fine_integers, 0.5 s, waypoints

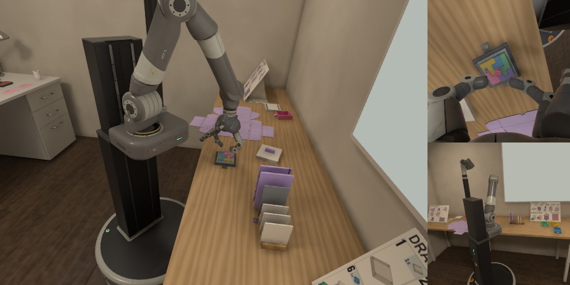R 268 296 68, 0 0 -100, -100 -9 0, 39, tips 0 -32 158, 30 125 157, 0 30 160, -30 124 157. Base. Camera 815 -460 655, -55 66 -52, 75 66 6
26821,29559,6839,-23176,21160,-7,3893,0,-3203,15786,3034,12451,15681,0,3020,16007,-3034,12438,15695,0,0,0

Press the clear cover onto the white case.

26821,29503,15242,-23195,21179,8,3966,0,-3290,15804,3034,12377,15717,0,3078,15998,-3034,12437,15730,3,0,-1
